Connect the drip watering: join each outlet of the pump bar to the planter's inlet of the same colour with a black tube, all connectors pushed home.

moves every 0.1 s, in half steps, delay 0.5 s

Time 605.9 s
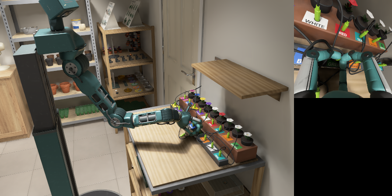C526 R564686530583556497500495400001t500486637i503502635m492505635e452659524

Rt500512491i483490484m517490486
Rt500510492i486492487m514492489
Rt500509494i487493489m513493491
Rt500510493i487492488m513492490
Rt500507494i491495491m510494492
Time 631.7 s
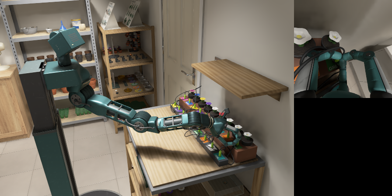C526 R600675484581544461461491408001t500487637i506504636m494503637e484658509

Rt500513490i484491485m517490484
hold
Rt500514489i483490484m518489483
R500540502
R502530500t500515489i482490483m519489482
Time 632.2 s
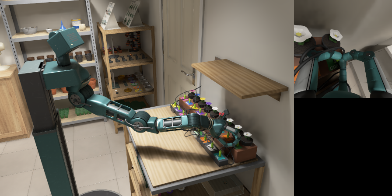C526 R600676484581544461460491409001t500487637i506503636m495503636e484658509

R502516500
R500502500t500516487i481489481m520488480
R500492500
R500486500t500513490i484491485m518490484
R500484500t500511492i486492489m515491488
Rt500508494i489494492m512493491
Rt500506496i492496495m509495494
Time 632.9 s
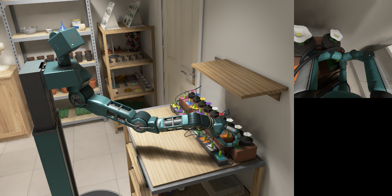C526 R600676484580546461461491408000t500487637i506503636m495503636e484658509

Rt500507495i491495494m510494493
hold
Rt500503496i496498496m504497495
Rt500496498i505503498m494503498
Rt500491500i512507500m487507500
Rt500490500i513507501m488507500
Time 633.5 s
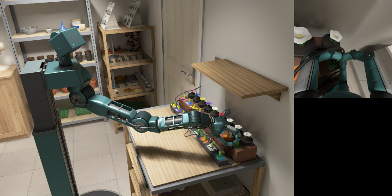C526 R600675484579547461461490408000t500488638i506503637m495503637e485657509

Rt500492500m491505501
Rt500495500i504502501
Rt500496500
hold
R497500504t500499500
R495500503
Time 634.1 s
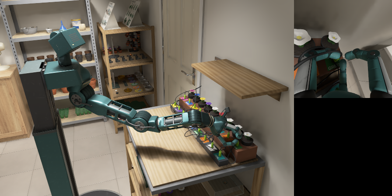C526 R600673484580546461461490408018t500481637i515509636m486508636e485657509

R487500505t500500501
R476496507t500501501
R459488502
R445482491
R438478481
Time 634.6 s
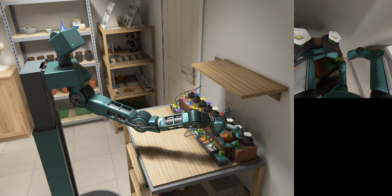C526 R600674484580546461461490408028t500476636i519511637m482511636e485657509

R440476474t500501500
R455480479
R470488486
R487494493
hold
